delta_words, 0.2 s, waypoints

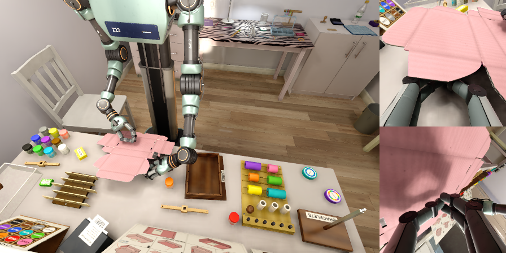R -296 775 602, 66 45 -60, 75 -50 44, 0, tips 0 -6 145, 12 3 146, -12 3 146. L -201 794 423, -83 55 -3, 10 21 97, 0, tips 0 6 145, 12 -3 146, -12 -3 146. Base. Camera 817, 1 74 67, 100 -1 0

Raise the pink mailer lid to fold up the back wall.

R right 1 down 13 near 11 tipaway 0 open 1t500501500i500498499m500498499 L away 1 open 1t500499499i500501500m500502500 B500500500
